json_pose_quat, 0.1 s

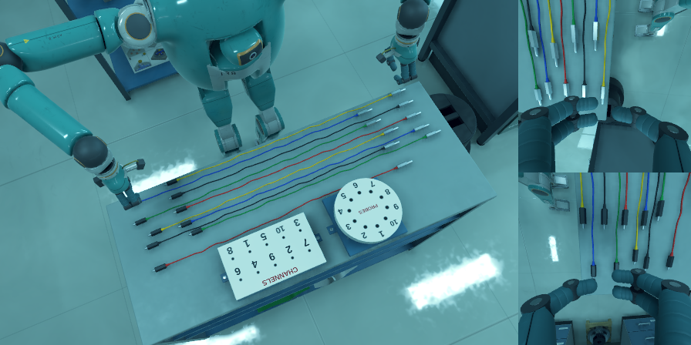R 384 -422 117, 10 0 -100, 99 7 10, 18, tips 0 -18 129, 12 17 130, -12 17 130. L 331 423 108, 7 5 -100, -100 -1 -7, 17, tips 0 18 130, 12 -16 130, -12 -16 130. Base. Camera 863 -158 1121, -37 8 -93, 37 93 -7
{"right": {"position": [0.384, -0.422, 0.117], "rotation": [0.035, 0.679, 0.732, 0.034], "gripper": 0.018, "thumb": [0.000, -0.018, 0.129], "index": [0.012, 0.017, 0.130], "middle": [-0.012, 0.017, 0.130]}, "left": {"position": [0.331, 0.423, 0.108], "rotation": [0.042, -0.711, 0.702, -0.006], "gripper": 0.017, "thumb": [0.000, 0.018, 0.130], "index": [0.012, -0.016, 0.130], "middle": [-0.012, -0.016, 0.130]}, "base": [0.000, 0.000, 0.000]}

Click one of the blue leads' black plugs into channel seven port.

{"right": {"position": [0.368, -0.437, 0.113], "rotation": [0.040, 0.698, 0.715, 0.021]}, "left": {"thumb": [0.000, 0.017, 0.130]}}
